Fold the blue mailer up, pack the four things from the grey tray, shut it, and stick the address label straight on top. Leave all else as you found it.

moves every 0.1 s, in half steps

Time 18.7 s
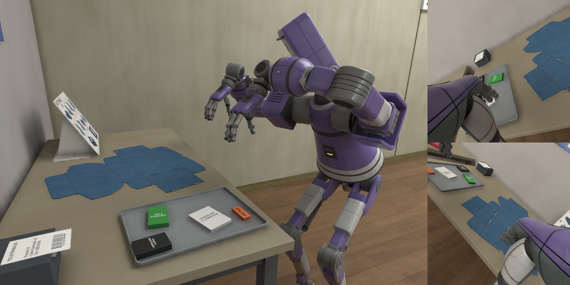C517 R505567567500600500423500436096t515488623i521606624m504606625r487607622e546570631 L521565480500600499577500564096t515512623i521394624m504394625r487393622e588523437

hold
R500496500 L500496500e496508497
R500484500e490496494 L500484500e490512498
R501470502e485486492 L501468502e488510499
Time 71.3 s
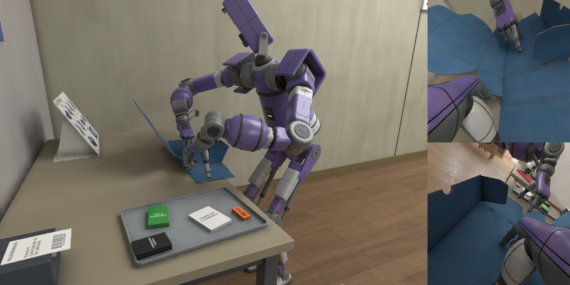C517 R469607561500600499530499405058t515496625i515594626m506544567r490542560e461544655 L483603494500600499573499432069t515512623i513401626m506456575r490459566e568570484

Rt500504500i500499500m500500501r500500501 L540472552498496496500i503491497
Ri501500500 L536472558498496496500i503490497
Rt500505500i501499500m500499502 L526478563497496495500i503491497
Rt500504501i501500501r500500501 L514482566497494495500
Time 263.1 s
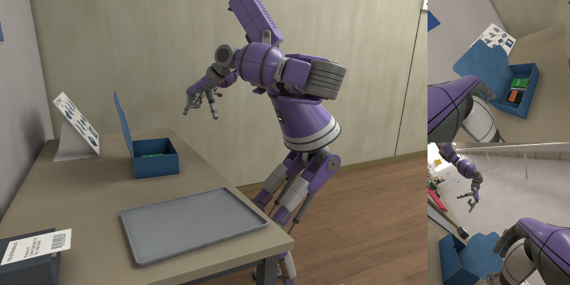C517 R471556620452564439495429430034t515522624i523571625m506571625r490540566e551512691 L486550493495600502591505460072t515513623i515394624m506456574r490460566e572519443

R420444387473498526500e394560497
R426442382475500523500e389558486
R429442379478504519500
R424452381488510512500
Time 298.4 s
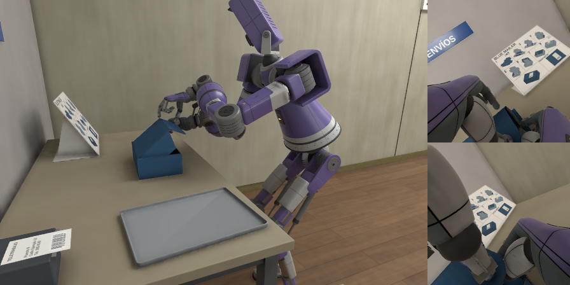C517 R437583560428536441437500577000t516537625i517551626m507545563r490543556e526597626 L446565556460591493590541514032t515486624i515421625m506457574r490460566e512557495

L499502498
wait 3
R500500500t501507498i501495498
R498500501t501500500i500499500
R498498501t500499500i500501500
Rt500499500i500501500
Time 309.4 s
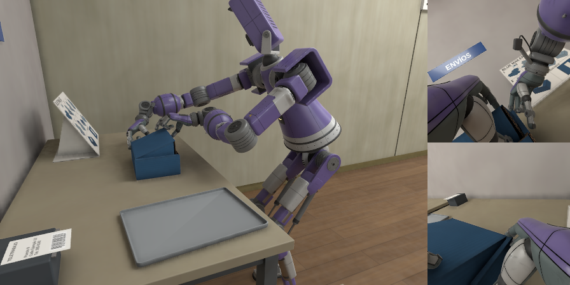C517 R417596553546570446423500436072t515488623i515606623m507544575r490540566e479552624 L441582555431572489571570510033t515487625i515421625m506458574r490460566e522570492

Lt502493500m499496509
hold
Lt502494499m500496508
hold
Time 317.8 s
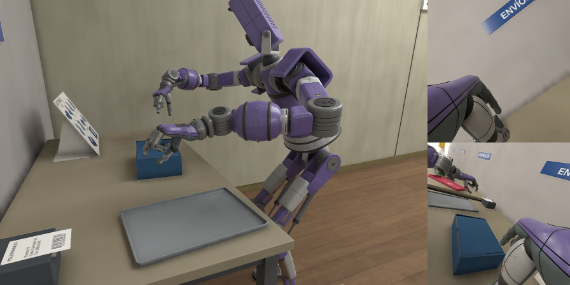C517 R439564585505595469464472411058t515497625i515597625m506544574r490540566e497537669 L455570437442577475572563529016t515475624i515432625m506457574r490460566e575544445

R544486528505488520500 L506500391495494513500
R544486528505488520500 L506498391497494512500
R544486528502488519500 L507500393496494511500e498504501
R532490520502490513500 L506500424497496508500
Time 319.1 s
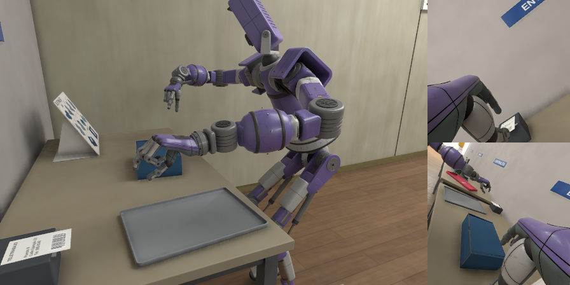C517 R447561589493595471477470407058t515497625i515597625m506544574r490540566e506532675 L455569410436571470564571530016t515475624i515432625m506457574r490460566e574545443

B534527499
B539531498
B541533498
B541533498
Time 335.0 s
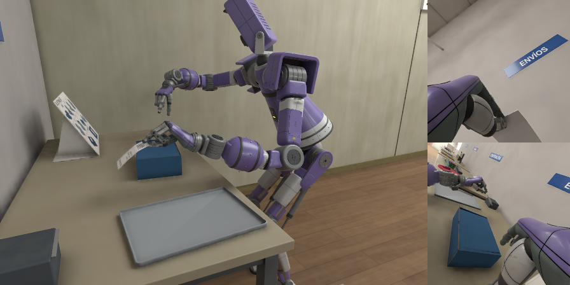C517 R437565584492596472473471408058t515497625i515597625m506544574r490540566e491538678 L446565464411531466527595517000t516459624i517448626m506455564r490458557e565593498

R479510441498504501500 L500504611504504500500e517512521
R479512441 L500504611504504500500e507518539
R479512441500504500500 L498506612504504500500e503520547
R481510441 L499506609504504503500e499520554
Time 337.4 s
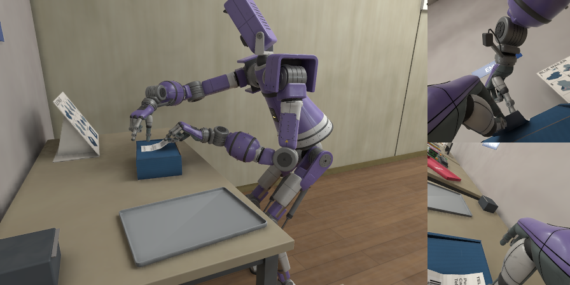C517 R427579516491596472467471410058t515497625i515597625m506544574r490540566e472545617 L450583530414547479543588523000t516459624i517448626m506455564r490458557e569600515

R504522485
hold
hold
hold
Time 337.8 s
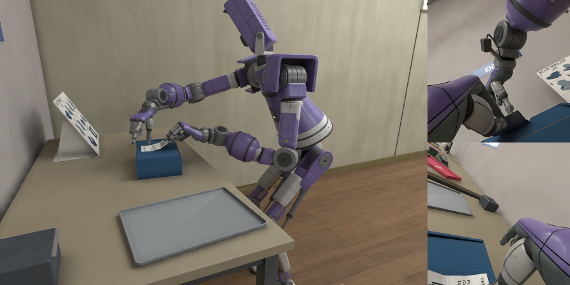C517 R427581515490596472467471410058t515497625i515597625m506544574r490540566e473546615 L450583530415547479543587523000t516459624i517448626m506455564r490458557e569600515

R500510500 L500500500
R500518500
R500524500e502504499
R500522500
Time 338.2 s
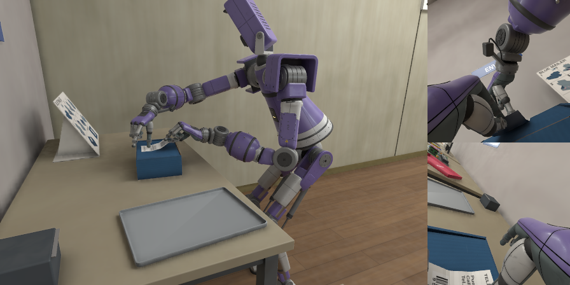C517 R427584515490596472467470410058t515497625i515597625m506544574r490540566e473547615 L450583530414547479543588523000t516459624i517448626m506455564r490458557e569600515

hold
R500512500
hold
Rt499499499
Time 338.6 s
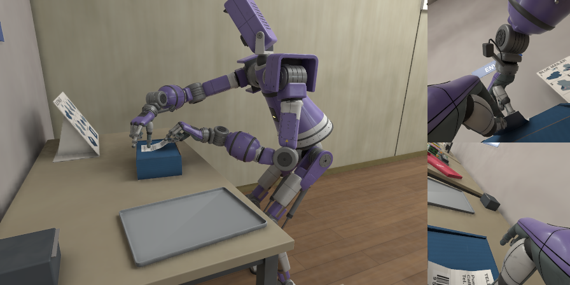C517 R427584515490596473467471410058t515497625i515597625m506544574r490540566e473547615 L450583530414547479543588523000t516459624i517448626m506455564r490458557e569600515

Lt501496499i501506498
L500498500t500499500i500502500
L500496500t500501500i500499500
L499496498t500501500i500498500
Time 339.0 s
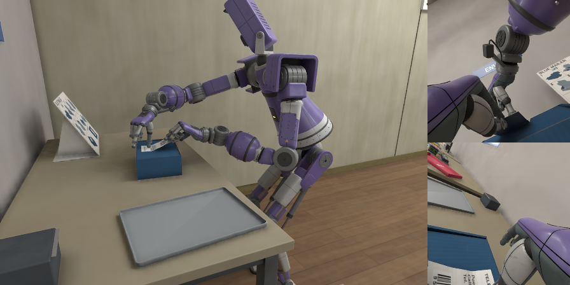C517 R427584515490596473467471410059t515497624i515597625m506544574r490540566e473547615 L450583530415547479543587523000t515461624i516447626m506455564r490458557e569600515

L499496498t500502500i500498500
L500496500t500502500i499497500
L503498501t500506500i499493500m500500502r500500501
L508500503t500512500i499489500m500501505r500501505
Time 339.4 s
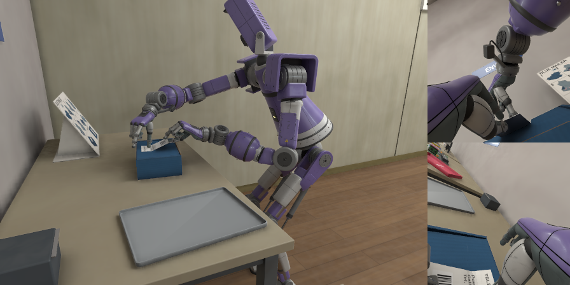C517 R427584514491596473467471410059t515496624i515597625m506544574r490540566e473547615 L450582530415547479543587523003t515466625i516442625m506455566r490458558e569600515

Rt499500500 L512500503t500513499i499490500m500500504r500501505
Rt498501501 L515498504t499510499m500501506r500501505
L516500506t499506499m500501504r500501504
R498510501499500503500t496503501 L516500506t499503499m500501504e514500496
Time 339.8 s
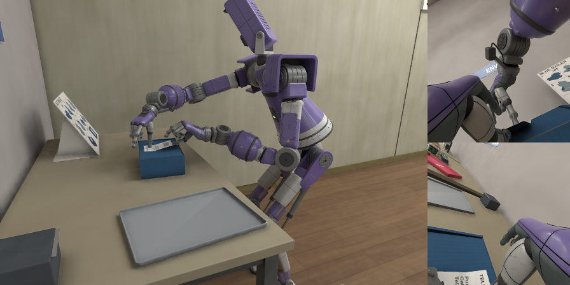C517 R427584514491596473467471410061t518494624i515597625m506544574r490540566e473547615 L453582531414547479543588523018t515478624i515434626m506457572r490460565e571600516

Rt495504501 L518500505t499501499m500500502r500500502e514500496
L513500505t499499500e510500498
Rt494506500 Lt500496501e506500499
Rt494506500 Lt500494501
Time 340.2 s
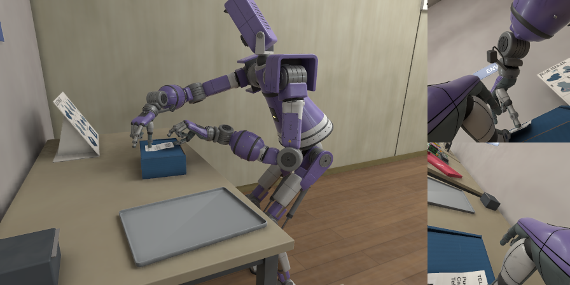C517 R427584514490596473467472410061t516495624i515597625m506544574r490540566e473547615 L455582532414547479543588523016t515476624i515434626m506457574r490460566e573600515

Rt494506500
Rt495506500
hold
L497502499
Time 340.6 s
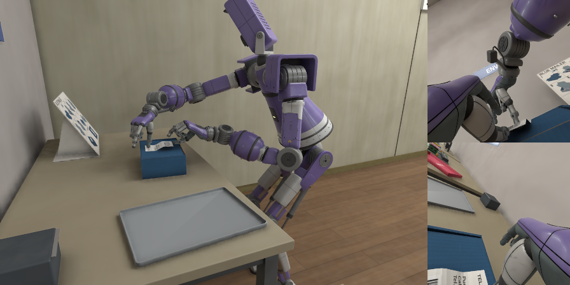C517 R427584515490596473467472410057t513498624i515597625m506544574r490540566e473547615 L455582532414547479543588523012t515473624i515434626m506457574r490460566e573600515

hold
Rt498503501
Rt499502501
hold
hold
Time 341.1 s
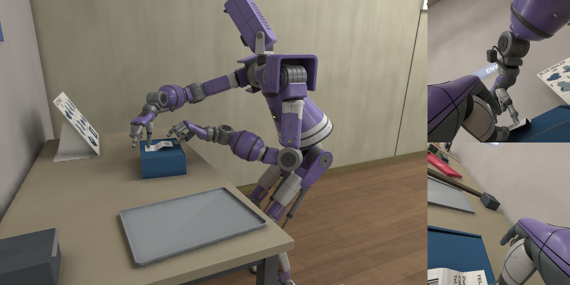C517 R427584515490596473467471410057t514498625i515597625m506544574r490540566e473547615 L455582532414547479543588523012t515473624i515434626m506457574r490460566e572600515

L522494496
Rt500501500 L545486492
L551480476
L544474457e539484457
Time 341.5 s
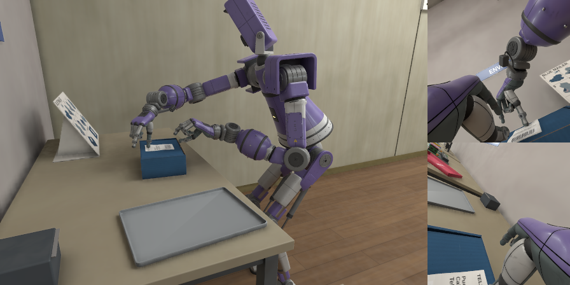C517 R427584515490596473467471410057t514498625i515597625m506544574r490540566e473547615 L463579528415547479543587523012t515472624i515434626m506457574r490460566e579599512

L536468441e534478442
Rt501500500 L534464431e533470434
L532462423e533464429
L527464427e531460434
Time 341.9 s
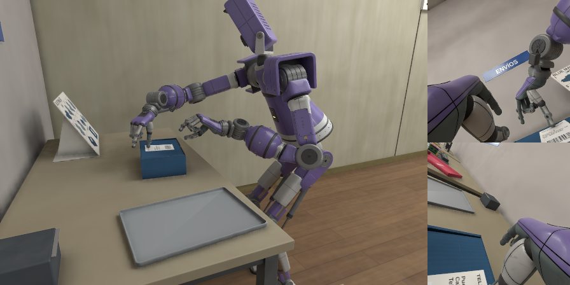C517 R427584515490596473467471410057t514498625i515597625m506544574r490540566e473547615 L470572514414547479543587523012t515472624i515434626m506457574r490460566e586593499

Rt500499500 L516478455e521474459
L505490482e507490486
L499500498
Rt501499500
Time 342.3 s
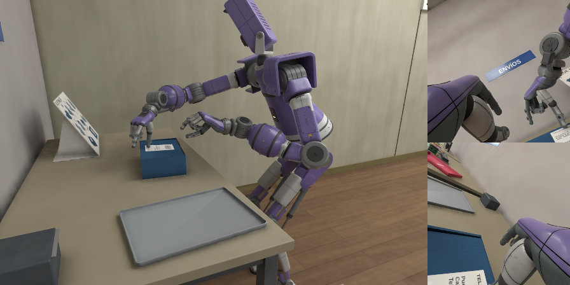C517 R427584515490596473467471410057t514498625i515597625m506544574r490540566e473547615 L472570510414547479543587523012t515472624i515434626m506457574r490460566e589590493

R498508501
R498494501
R504478503
R520474506
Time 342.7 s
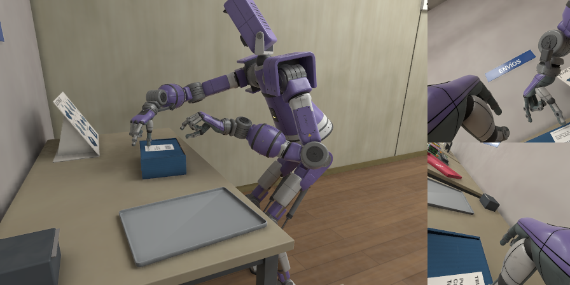C517 R427581515490596473467471410058t515497625i515597625m506544574r490540566e473546615 L471570510415547479543587523012t515472624i515434626m506457574r490460566e589590494

R538484511
R548496513
R545498512
R528508509
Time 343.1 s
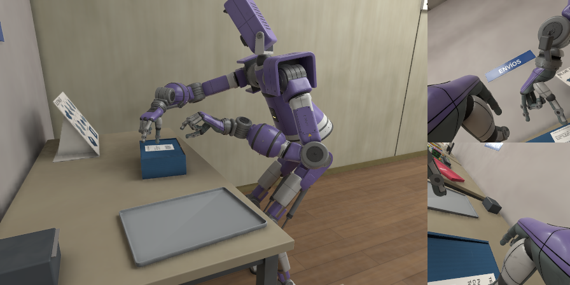C517 R436580517489596472467470410058t515497625i515597625m506544574r490540566e473547622 L471570510414547479543587523012t515472624i515434626m506457574r490460566e589590494

R511520504
R502528499
R501526497
R500516500
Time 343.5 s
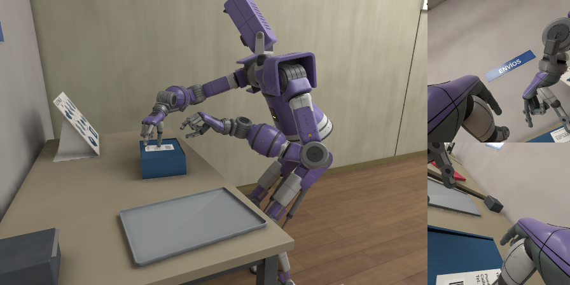C517 R437584517490596472467470410059t515497625i515597625m506544574r490540566e473549623 L471570510415547479543587523012t515472624i515434626m506457574r490460566e589590494

R500506500
R500492500
R503476501e494484505
R518474505e496488515
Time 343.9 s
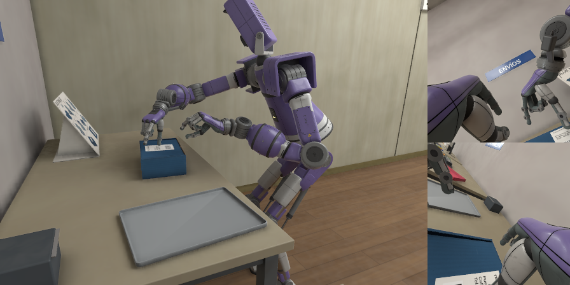C517 R437581517490596473467471410058t515497625i515597625m506544574r490540566e473548623 L471570510415547479543587523012t515472624i515434626m506457574r490460566e589590494

R536486511e500496522
R546494513
R544498513
R528508507
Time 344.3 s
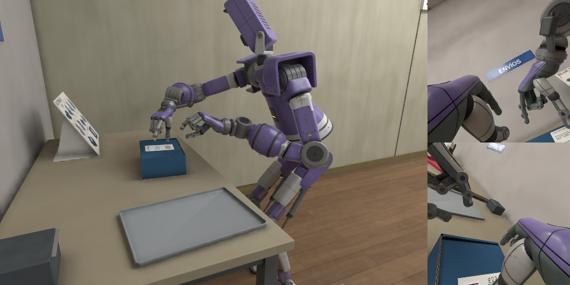C517 R446580520489596472467470410058t515497625i515597625m506544574r490540566e473548628 L471570510415547479543587523012t515472624i515434626m506457574r490460566e589590494

R512520503
R502526499
R500526500
R500516500
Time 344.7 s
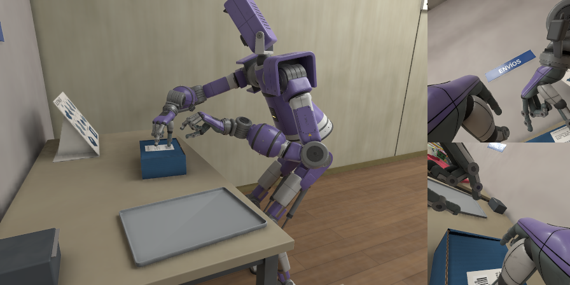C517 R447585520490596472467470410058t515497625i515597625m506544574r490540566e474551628 L471570510415547479543587523012t515472624i515434626m506457574r490460566e589590494

hold
hold
hold
R500482500
R497460504
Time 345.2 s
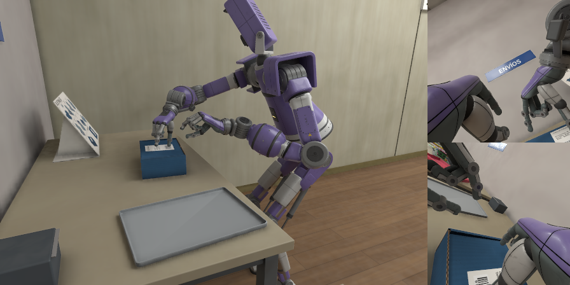C517 R447584520490596473467471410058t515497625i515597625m506544574r490540566e474551628 L471570510415547479543587523012t515472624i515434626m506457574r490460566e589590494

R482446526
R468452555
R458454571
R459456573e498468556
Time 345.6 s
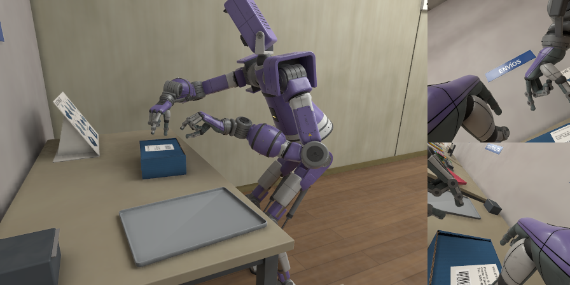C517 R442574529489596472467471410058t515497625i515597625m506544574r490540566e473545636 L471570510414547479543587523012t515472624i515434626m506457574r490460566e589590494

R460456570e502470555
R462456569e504472551
R459456573e505472548
R461460567
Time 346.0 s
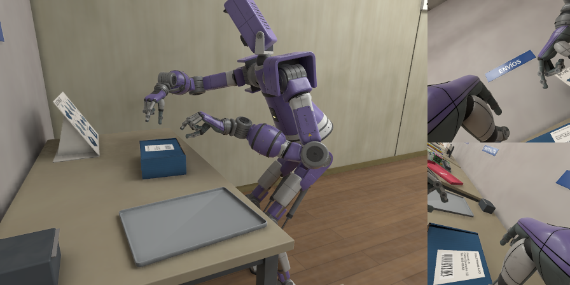C517 R434565544490596472467470410058t515497625i515597625m506544574r490540566e473539646 L471570510415547479543587523012t515472624i515434626m506457574r490460566e589590494

R474474543
R492490515
hold
hold
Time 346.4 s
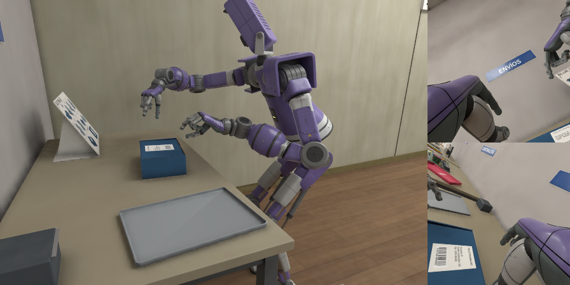C517 R430561549490596472467470410058t515497625i515597625m506544574r490540566e474538650 L471570510415547479543587523012t515472624i515434626m506457574r490460566e589590494

hold
hold
hold
hold
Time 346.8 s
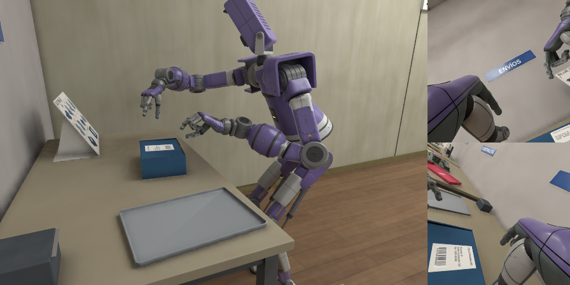C517 R430561549490596472467471410058t515497625i515597625m506544574r490540566e474538650 L471570510415547479543587523012t515472624i515434626m506457574r490460566e589590494

hold
hold
hold
hold
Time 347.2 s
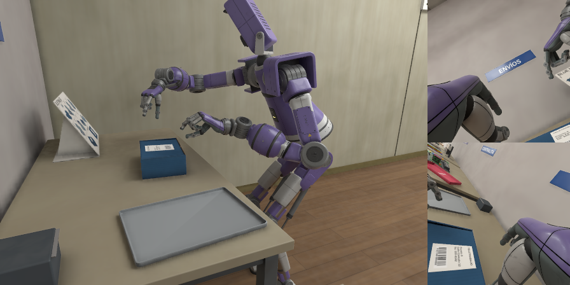C517 R430561549490596472467471410058t515497625i515597625m506544574r490540566e474538650 L471570510415547479543587523012t515472624i515434626m506457574r490460566e589590494

done
